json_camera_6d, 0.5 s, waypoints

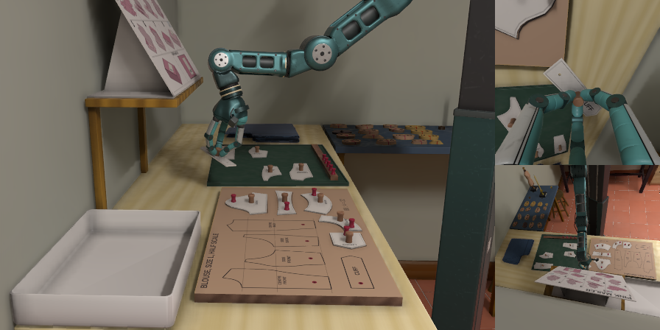R -80 -41 1410, -30 88 37, -87 -41 28, 8, tips 0 -12 151, 12 7 152, -10 6 152. Base. Camera 455, 0 -96 -27
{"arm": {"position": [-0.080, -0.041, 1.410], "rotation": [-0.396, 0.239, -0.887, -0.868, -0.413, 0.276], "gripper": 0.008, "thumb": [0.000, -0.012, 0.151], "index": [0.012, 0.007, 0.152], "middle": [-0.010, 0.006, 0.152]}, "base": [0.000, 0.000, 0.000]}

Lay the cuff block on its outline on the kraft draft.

{"arm": {"position": [-0.038, -0.053, 1.230], "rotation": [-0.732, 0.166, -0.661, -0.670, -0.355, 0.652], "gripper": 0.000, "thumb": [0.000, -0.003, 0.147], "index": [0.001, -0.001, 0.145], "middle": [0.000, 0.000, 0.146]}, "base": [0.000, 0.000, 0.000]}
